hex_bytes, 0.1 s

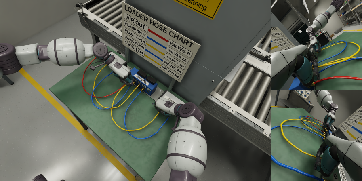R 193 858 370, 2 99 17, -70 -11 71, 0, tips 24 50 133, 28 65 135, 9 56 79. L 0 815 521, 37 92 -15, -77 40 51, 0, tips 24 -48 134, 28 -65 136, 9 -54 85. Base. Camera 1746, 5 86 51, 100 -6 0

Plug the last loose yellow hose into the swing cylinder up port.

800800800800800800FEB800800800800800800800800800800800800800800800FFF800800800800800800800800800800800800
